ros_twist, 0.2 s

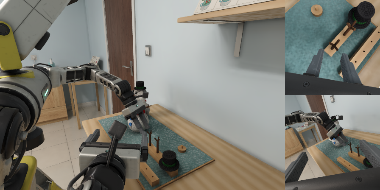R 285 -179 270, 41 91 -7, 91 -41 -5, 110. L 454 81 118, 33 -41 -85, -79 -61 -2, 36. Base. Camera 205 -544 498, 35 89 -31, 93 -37 -2

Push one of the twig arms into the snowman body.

right_twist: {linear: {x: 0.000, y: 0.000, z: 0.000}, angular: {x: 0.00, y: 0.00, z: 0.00}}
right_gripper: {position: 0.110}
left_twist: {linear: {x: 0.002, y: -0.007, z: -0.021}, angular: {x: -0.11, y: 0.02, z: 0.11}}
left_gripper: {position: 0.036}
cmd_vel: {linear: {x: 0.000, y: 0.000}, angular: {z: 0.00}}
